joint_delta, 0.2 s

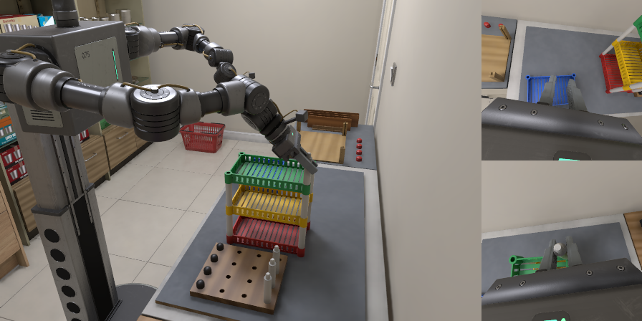R joints 82 10 -82 63 -55 -41 -57, 779 -84 321, 71 3 -70, 4 -100 0, 18. L joints 81 74 -98 121 -34 -30 -75, 544 382 292, 68 -18 -71, -26 -96 -1, 24. Torso joints 930. Base. Camera 788 -986 781, -20 87 -45, 98 22 -1

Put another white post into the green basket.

R499501500503500499502520 L501501500500499501501500 B500500500
